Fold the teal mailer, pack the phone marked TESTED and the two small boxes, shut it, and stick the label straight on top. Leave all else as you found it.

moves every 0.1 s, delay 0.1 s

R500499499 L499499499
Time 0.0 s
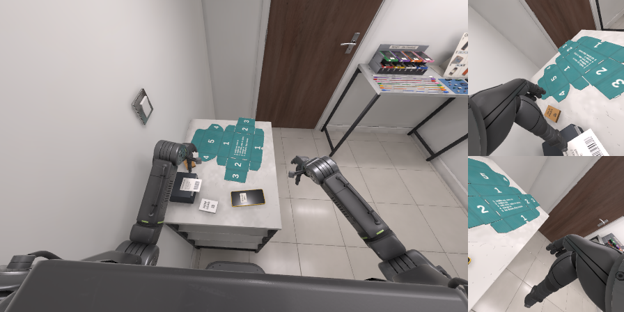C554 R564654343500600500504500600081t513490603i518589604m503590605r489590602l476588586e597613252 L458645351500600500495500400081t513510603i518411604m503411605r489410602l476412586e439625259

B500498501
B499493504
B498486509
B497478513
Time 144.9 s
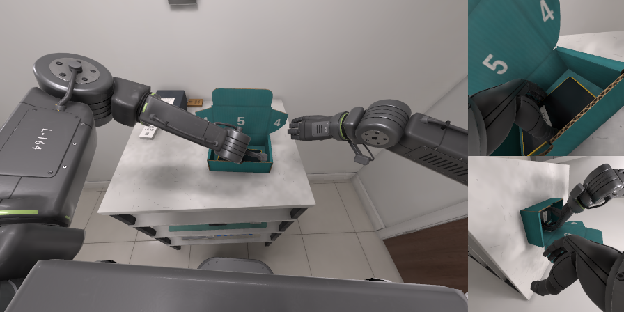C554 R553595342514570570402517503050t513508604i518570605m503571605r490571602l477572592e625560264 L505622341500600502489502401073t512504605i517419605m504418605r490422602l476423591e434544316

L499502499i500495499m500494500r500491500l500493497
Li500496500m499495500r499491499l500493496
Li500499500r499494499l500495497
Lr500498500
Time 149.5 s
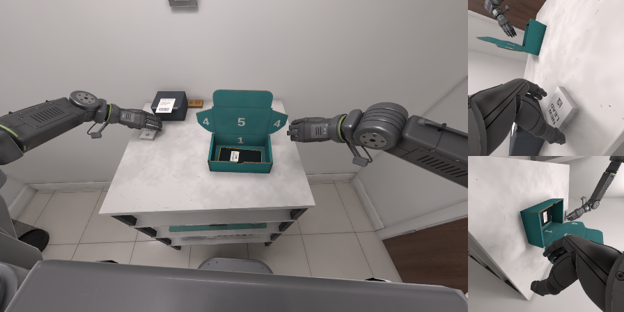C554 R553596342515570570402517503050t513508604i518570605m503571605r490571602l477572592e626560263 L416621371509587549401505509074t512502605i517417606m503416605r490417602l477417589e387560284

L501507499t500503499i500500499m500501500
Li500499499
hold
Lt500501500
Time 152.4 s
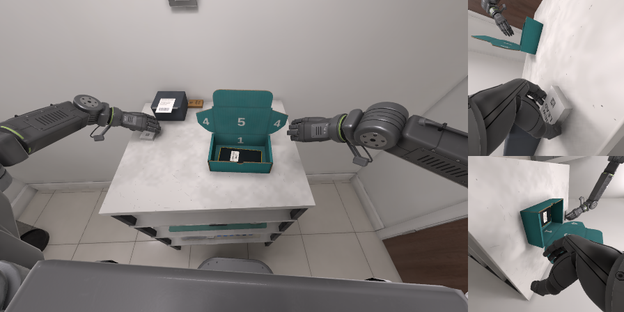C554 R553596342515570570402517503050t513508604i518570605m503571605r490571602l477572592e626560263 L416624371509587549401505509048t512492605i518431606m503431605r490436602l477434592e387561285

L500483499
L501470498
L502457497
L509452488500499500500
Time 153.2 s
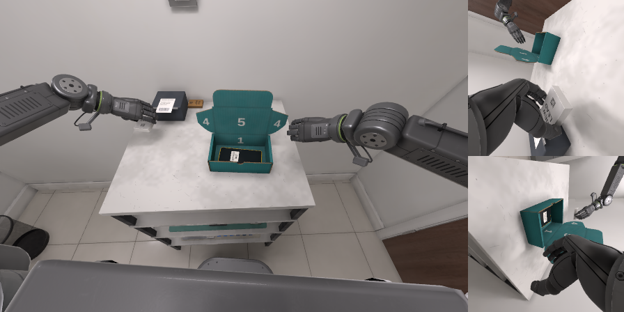C554 R553596342515570570402517503050t513508604i518570605m503571605r490571602l477572592e626560263 L424603362507586550400504508048t512492605i518431606m503431605r490436602l477434592e381553276

L559495443e489497475
L566498451499498499500e497498492
L572500462e505497511
L578502475500499499500e514494532
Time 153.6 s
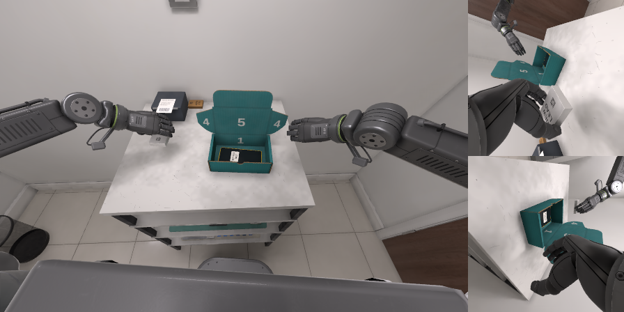C554 R553596342515570570402517503050t513508604i518570605m503571605r490571602l477572592e626560264 L444602345505587550400503505048t512492605i518431606m503431605r490436602l477434592e377551267

L582502486500499499500e523491548
L583502493500499499500e533491558
L584503495500499499500
L584504496500499499500
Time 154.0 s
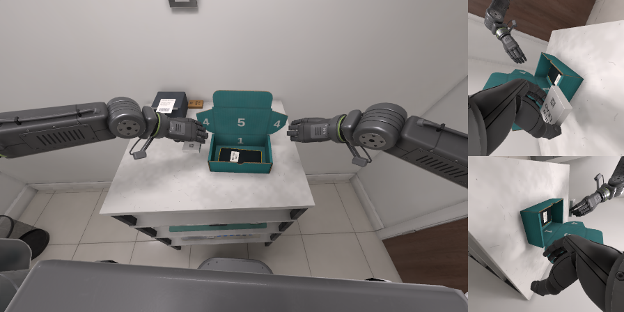C554 R553596342515570570402517503050t513508604i518570605m503571605r490571602l477572592e625560264 L471603341504587550400503503048t512492605i518431606m503431605r490436602l477434592e383549280

L584503496500498499500
L584503496
L583503497501498499500
L569503497t501494500e560513536
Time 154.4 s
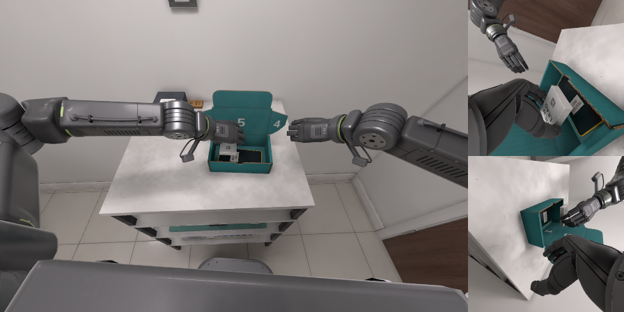C554 R553596342515570570402517503050t513508604i518570605m503571605r490571602l477572592e625560263 L500604340503587549400503501048t512492605i518431606m503431605r490436602l477434592e401551301

L542501497501499499500
L518500498
hold
hold
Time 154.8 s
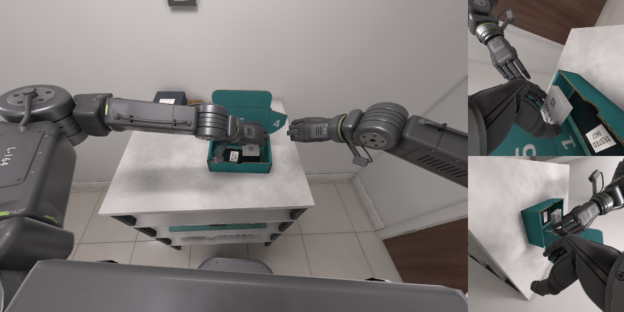C554 R553596342514570570402517503050t513508604i518570605m503571605r490571602l477572592e625560263 L514604340503587550400504500048t513492605i518431606m503431605r490436602l477434592e416554310

hold
hold
hold
L501515500
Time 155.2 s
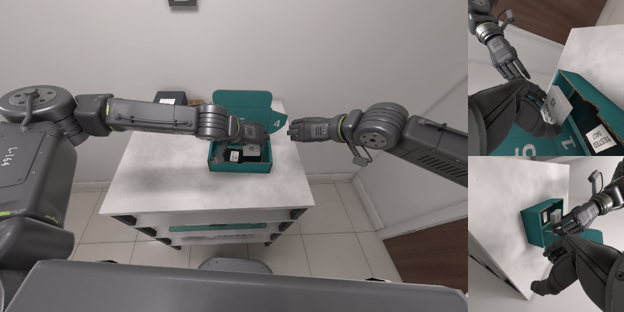C554 R553596342514570570402517503050t513508604i518570605m503571605r490571602l477572592e625560263 L514605340504587550400504500048t513492605i518431606m503431605r490436602l477434592e416554310

L502529501
L502537501500501500500
L501535501
L500528499
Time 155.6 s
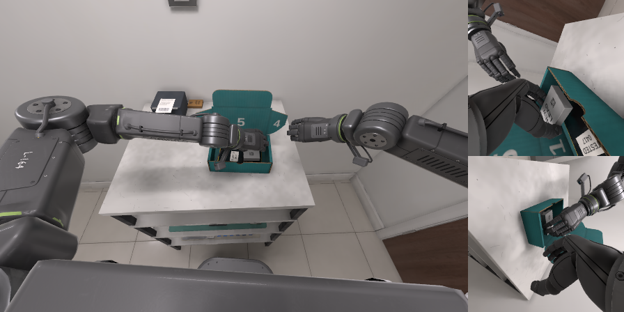C554 R553596342514570570402517503050t513508604i518570605m503571605r490571602l477572592e625560263 L515614341504587550400504500048t513492605i518431606m503431605r490436602l477434592e418559310

L499521499
L499512498
hold
hold
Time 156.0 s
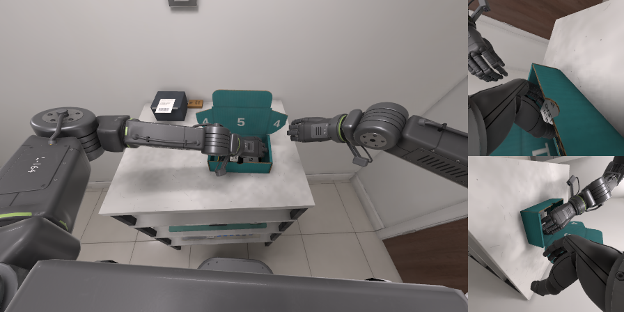C554 R553596342514570570402517503050t513508604i518570605m503571605r490571602l477572592e625560263 L515621341504587550400504501048t513492605i518431606m503431605r490436602l477434592e418565310

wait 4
L499499500
hold
hold
L499499499
hold
